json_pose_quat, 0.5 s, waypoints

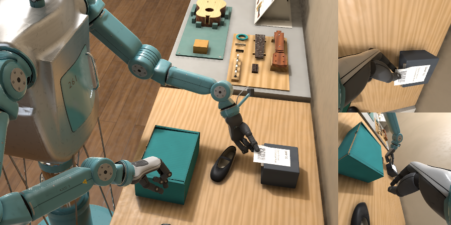R 415 -193 930, 46 6 -88, 52 79 32, 0, tips 16 38 124, 16 56 125, 6 43 74. L 667 85 856, 69 -69 -21, 15 -15 98, 0, tips 15 -39 125, 17 -52 126, 6 -43 74. Base. Camera 580 -946 1801, -15 77 -62, 98 19 0
{"right": {"position": [0.415, -0.193, 0.930], "rotation": [0.216, 0.304, 0.922, 0.105], "gripper": 0.000, "thumb": [0.016, 0.038, 0.124], "index": [0.016, 0.056, 0.125], "middle": [0.006, 0.043, 0.074]}, "left": {"position": [0.667, 0.085, 0.856], "rotation": [0.581, 0.718, 0.299, 0.240], "gripper": 0.000, "thumb": [0.015, -0.039, 0.125], "index": [0.017, -0.052, 0.126], "middle": [0.006, -0.043, 0.074]}, "base": [0.000, 0.000, 0.000]}

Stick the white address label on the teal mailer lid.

{"right": {"index": [0.016, 0.056, 0.126]}, "left": {"position": [0.652, 0.085, 0.897], "thumb": [0.016, -0.052, 0.120], "index": [0.019, -0.038, 0.120], "middle": [0.006, -0.043, 0.070]}}
